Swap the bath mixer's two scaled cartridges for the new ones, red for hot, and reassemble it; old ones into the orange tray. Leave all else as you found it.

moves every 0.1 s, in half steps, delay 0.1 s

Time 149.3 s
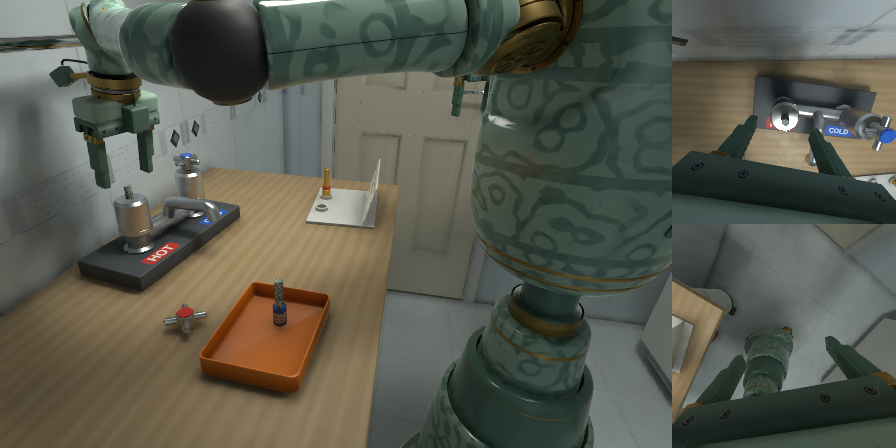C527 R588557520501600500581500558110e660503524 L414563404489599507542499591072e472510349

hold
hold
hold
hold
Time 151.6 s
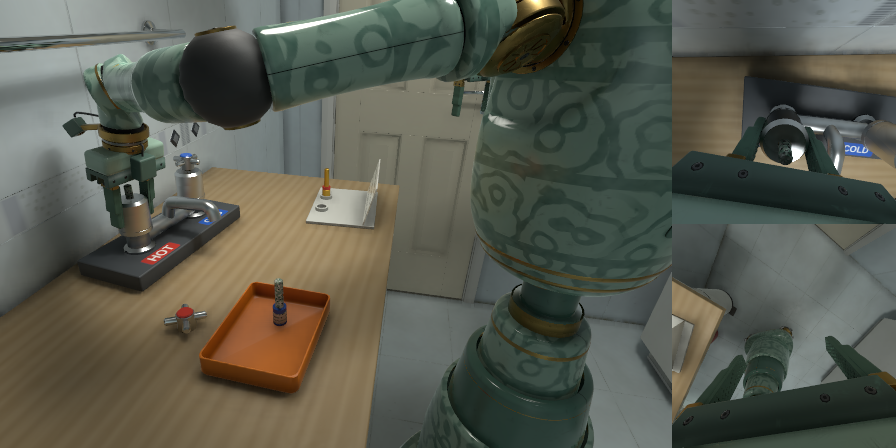C527 R588557520501600500581500558110e660503524 L414582405488599506541499591051e472517351

L499496499500500500490
L499488499500500500490
L499474499500500500490
L501452499
L501436499
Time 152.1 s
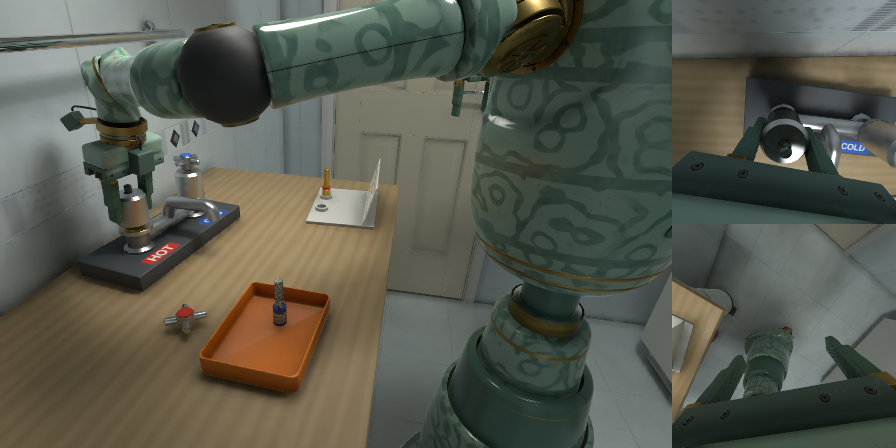C527 R588557520501600500581500558110e660503524 L413579404488599506541499591051e472516351

L500422500
L504416501
L523422513500508500500
L544436528500516500500
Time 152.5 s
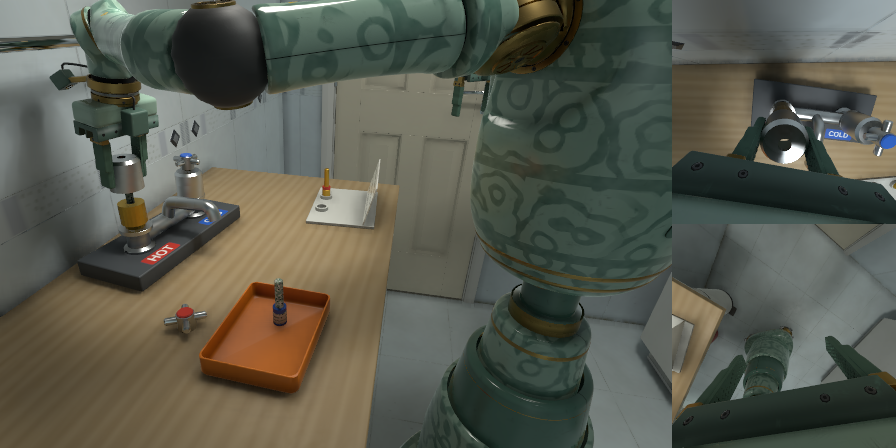C527 R588557520501600500581500558110e659503524 L414562405488599507542499591051e472511350

L565468541500526500500
L575496548500532500500
L580520552500536497500
L578530550500538497500
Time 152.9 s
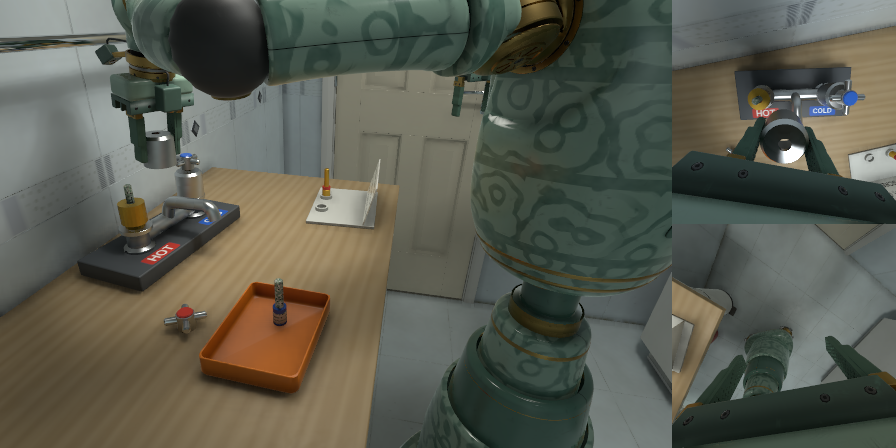C527 R588557520501600500581500558110e659503524 L430558415489599509562500579051e473509347

L577540549501538499500
L575546548501538499500e498510509
L571552544501536499500
L565556541500536500500
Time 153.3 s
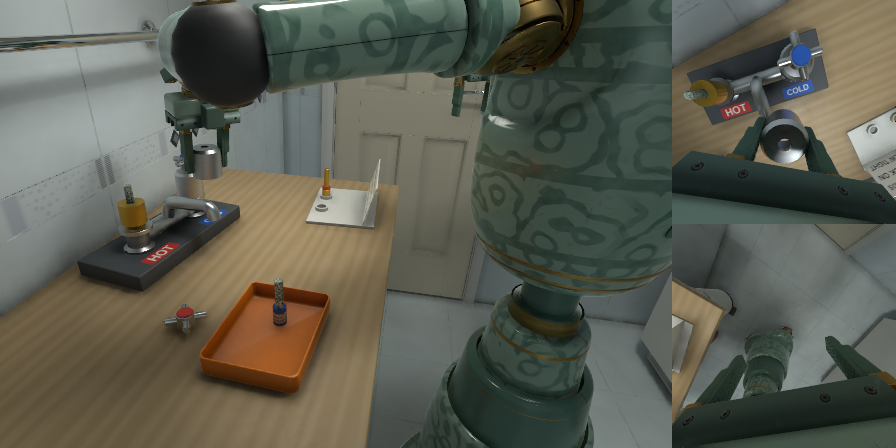C527 R588557520501600500581500558110e659503524 L443566424492599511579499562051e472511348

L560564537500536500500
L555570535500536500500
L549578530500538500500
L540580524500536500500
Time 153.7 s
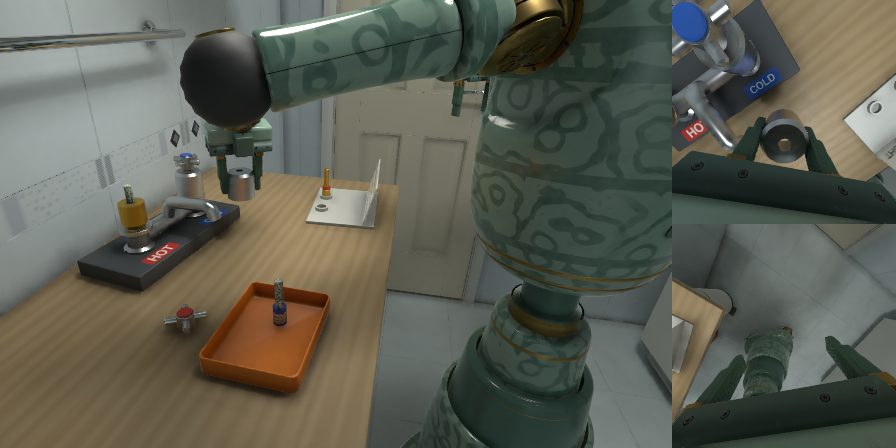C527 R588557520501600500581500558110e659503524 L456580432495599513592500539051e472517353

L526580515501530499500
L515572508501522499500
L506556502
L501538501
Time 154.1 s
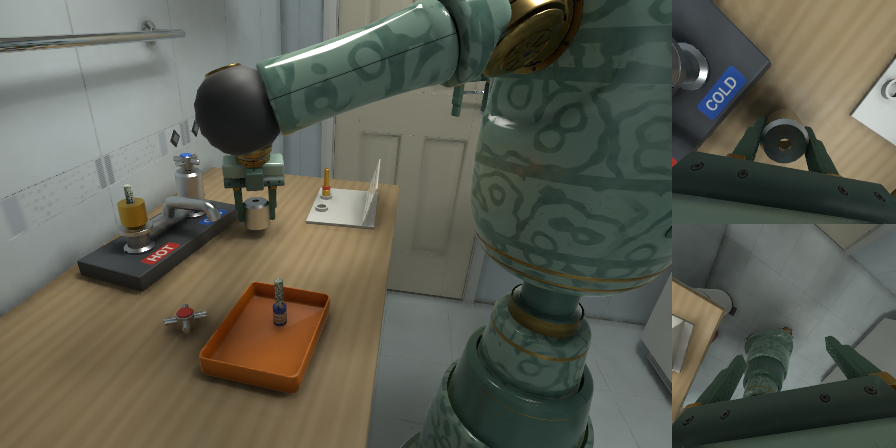C527 R588557520501600500581500558110e660503524 L461597435498599514598499519051e473527357

L500524500
L501512499
hold
hold
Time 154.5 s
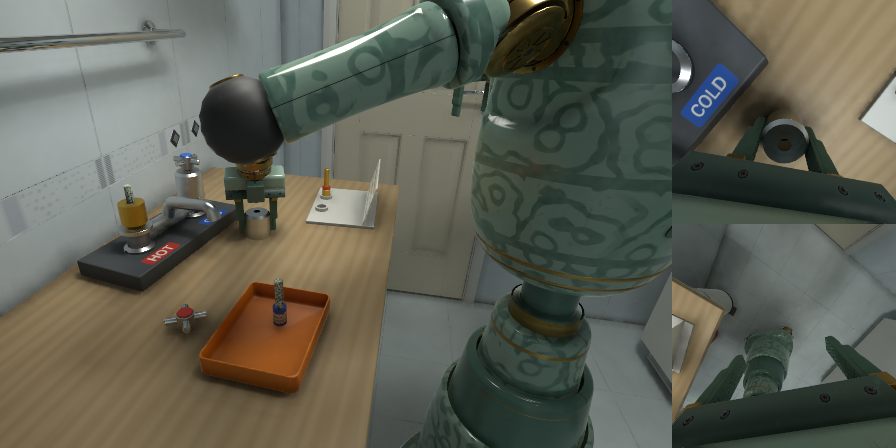C527 R588557520501600500581500558110e660503524 L461601435498599514598499520051e474528358

L500502497500500500521
hold
hold
L500498500
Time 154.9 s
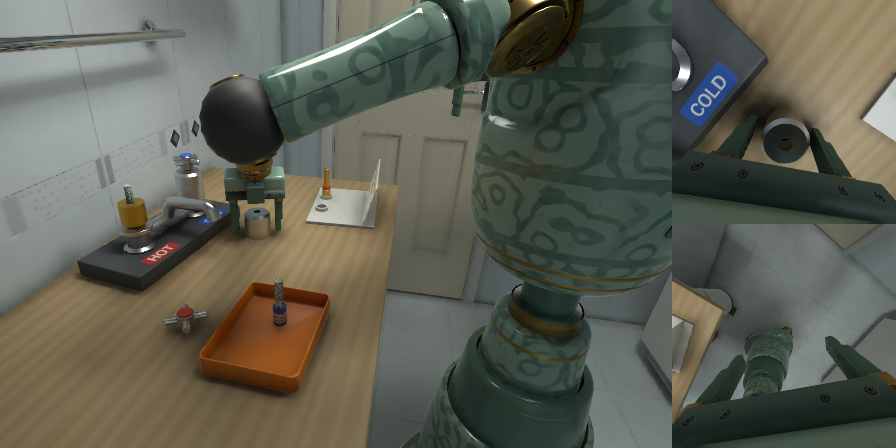C527 R588557520501600500581500558110e660503524 L460601435498599514598499520072e474528357

L501490501
L501478501
L500460500
L500442500
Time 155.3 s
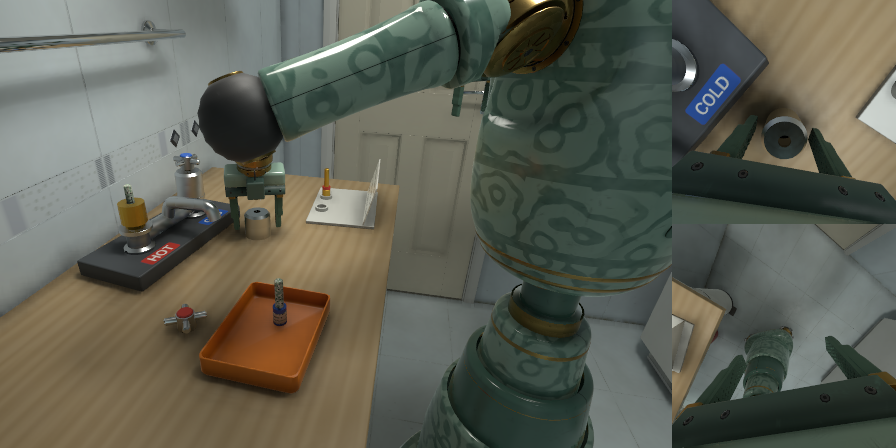C527 R588557520501600500581500558110e660503524 L461597435498599514598499520072e473526357

L493424496500502500488
L482412487500508500500
L467414477500514500500
L450424466497520500500
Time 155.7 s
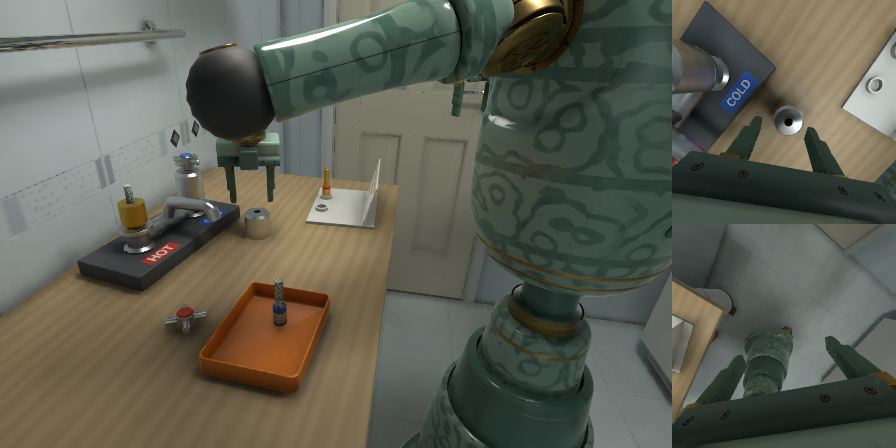C527 R588557520501600499581500558110e660503524 L457580432498599515599500514060e472518353

L435438459495522503500
L428448455493524507500
L425458449492524509500
L422464447491522508500
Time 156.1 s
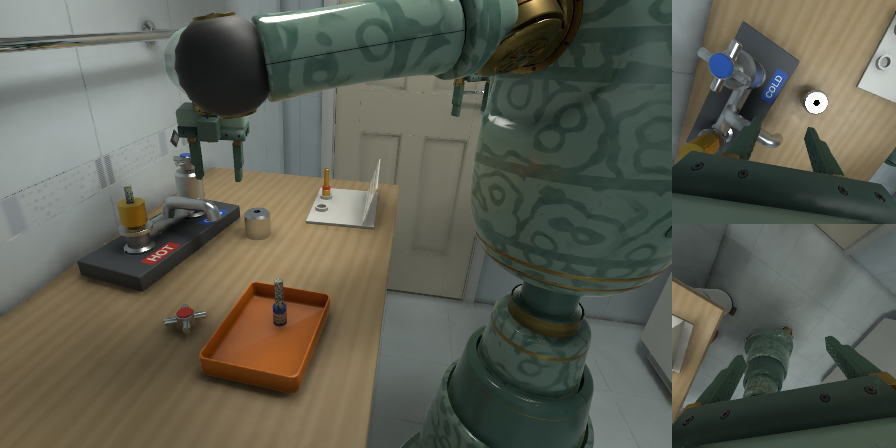C527 R588557520501600499581500558110e660503524 L442568423496599511600504497060e472513350

L416470444489522509500
L414476446489522512500
L420484448491524510500
L425490449491524510500
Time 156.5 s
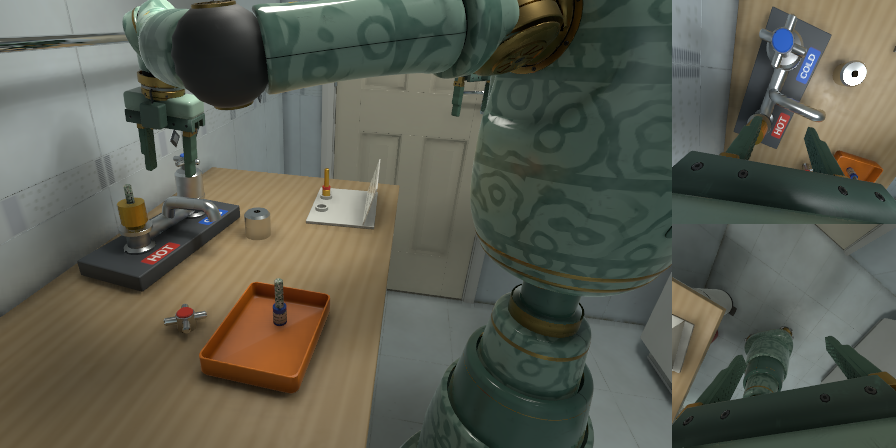C527 R588557520501600500581500558110e660503524 L427563413492599506598509482060e472511349

L438496459493520507500
L454502470496516504500
L471506482497510503500
L485506490
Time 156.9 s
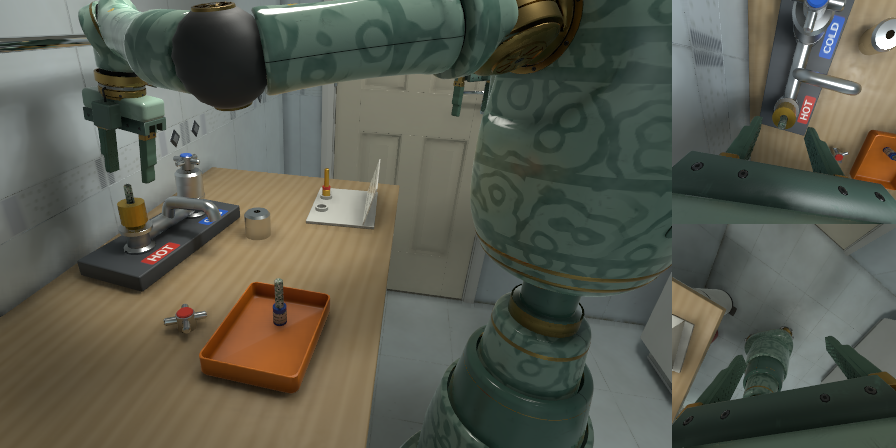C527 R588557520501600500581500558110e660503524 L415563405488599503594512468060e472512351

L496506496
L499502499
hold
hold
hold
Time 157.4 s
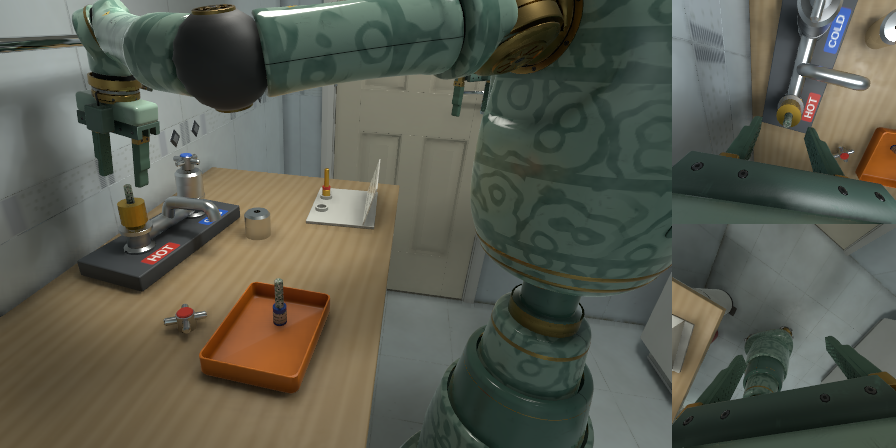C527 R588557520501600500581500558110e660503524 L413564404488599503594512467060e472512351

L501516501
L501532501
L501542499500500497500
L501542499498500493500
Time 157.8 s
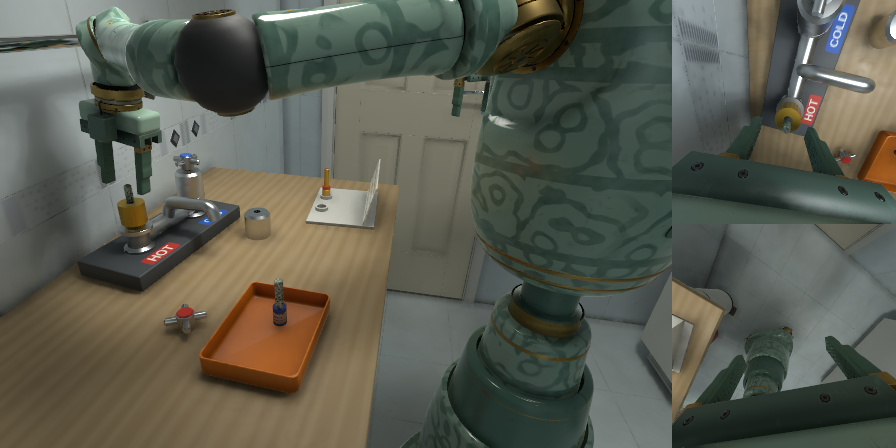C527 R588557520501600500581500558110e660503524 L414569405488599503594512467060e472513351

L504542498498500487500
L506542500498500485500
L503540500498500487500
L503536500498500490500
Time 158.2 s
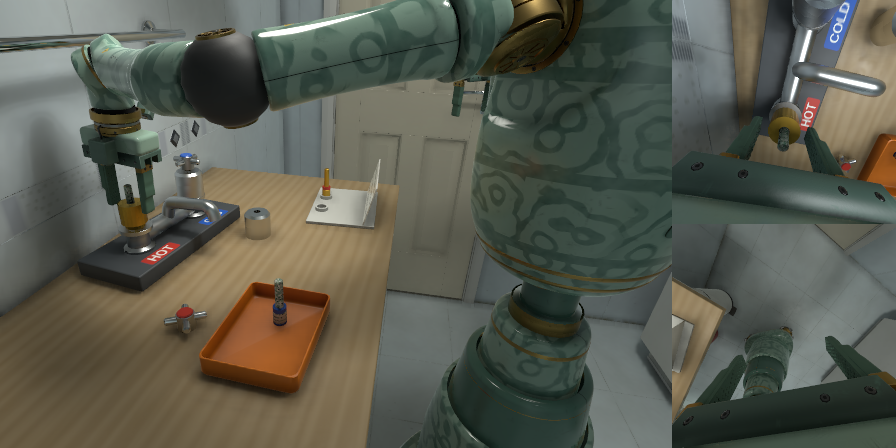C527 R588557520501600500581500558110e660503524 L414578405497600502594503467060e471517356

L501522499
L501510499
L501504499500500500500
hold
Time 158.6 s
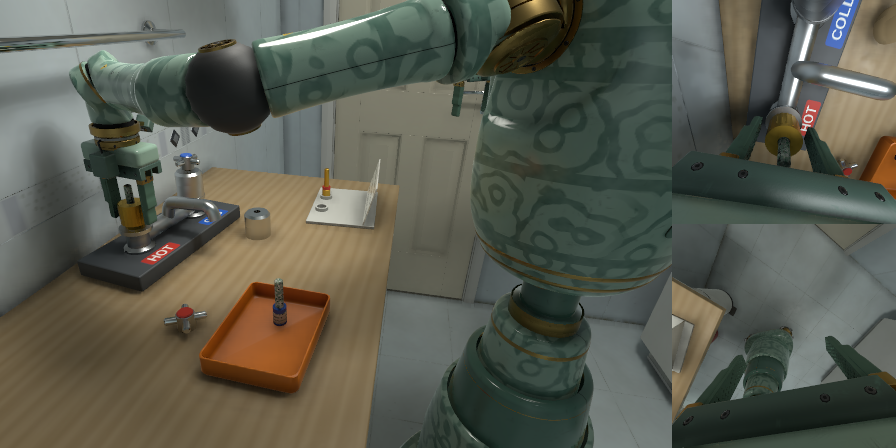C527 R588557520501600500581500558110e660503524 L414582404500600501594500467060e471520359

hold
L500498500500500500460
L500498500500500500460
L500498500500500500460
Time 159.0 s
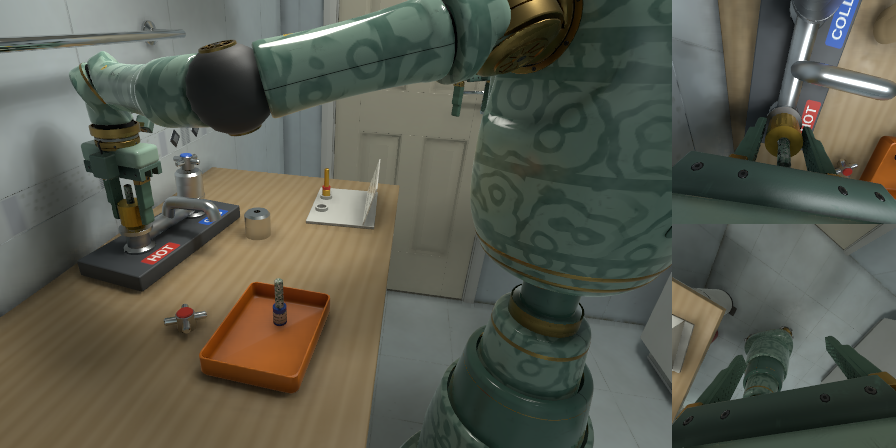C527 R588557520501600500581500558110e660503524 L414582404501600501594500467041e471520359

L500498500500500500490
L500498500500498500490
L500498500500480500490
L500498500500456500500
L500498500500428500500
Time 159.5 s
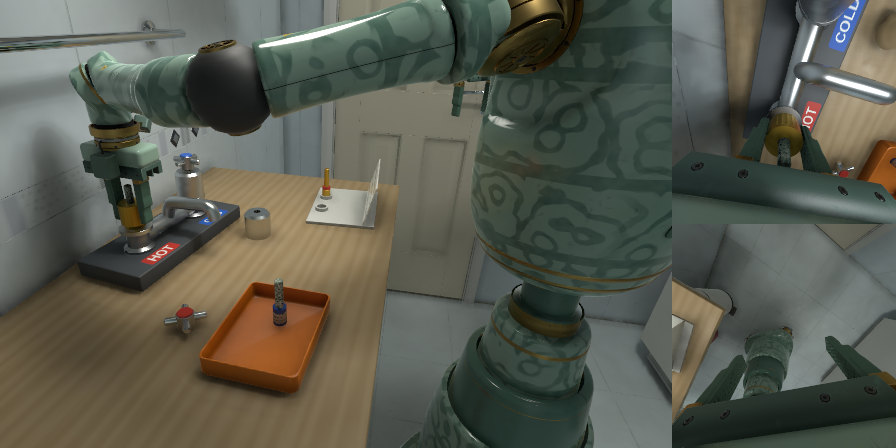C527 R588557520501600500581500558110e660503524 L414582404501600501598500481041e471520359

L500498500500408500500
L500498500499398501500
L500498500499398501500
L500498500500398500500
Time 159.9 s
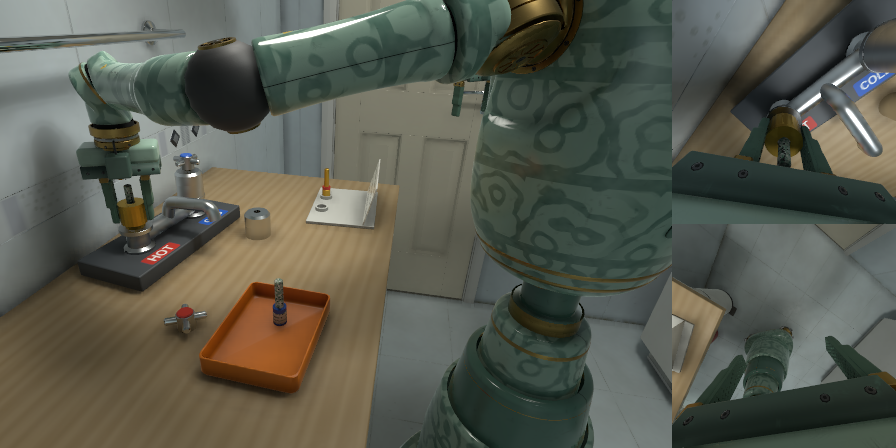C527 R588557520501600500581500558110e660503524 L414582404501600501591499540041e471520359

L500498500500400500500
L500498500499400501500
L500498500499400501500
L500498500499400501500
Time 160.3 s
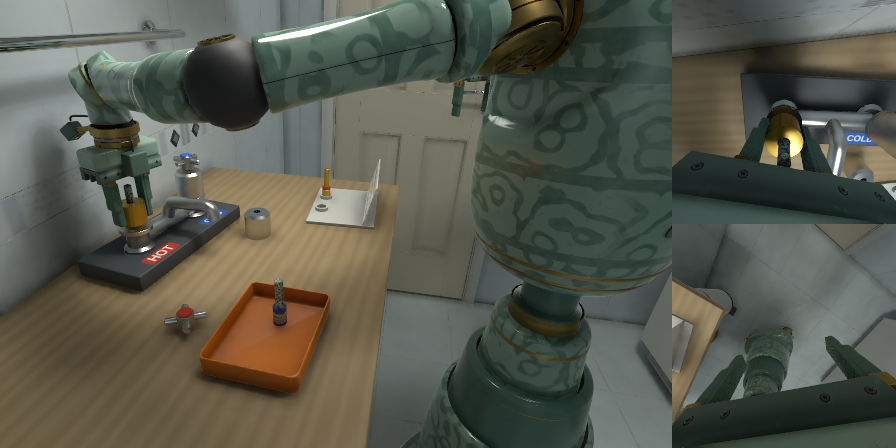C527 R588557520501600500581500558110e660503524 L414582404501600501541499591041e471519359

L501498499499400501500
L501498499497398500500e497488500
L501498499499398499500
L500498500499398499500
